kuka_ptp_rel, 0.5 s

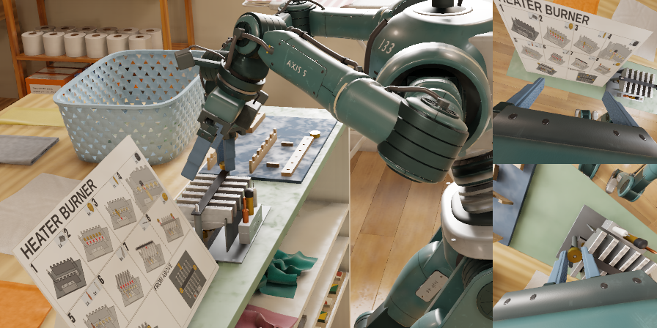R joints 88 30 -94 99 88 -85 -149, 453 -91 112, 0 1 -100, -62 79 1, 26. L joints 0 101 26 129 97 -81 40, 386 336 313, 47 -3 -88, -7 -100 -1, 110. Torso joints 380. Base. Camera 88 1441 792, 19 -90 -40, -98 -18 -5

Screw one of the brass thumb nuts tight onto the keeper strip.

R: PTP_REL {A1 -0.72, A2 0.15, A3 1.10, A4 -0.01, A5 -0.35, A6 -0.66, A7 51.01}
R: GRIP(0.0)
L: PTP_REL {A1 0.00, A2 0.23, A3 0.12, A4 -0.11, A5 0.23, A6 0.02, A7 -0.02}
SET_torso({t1 -1.1})
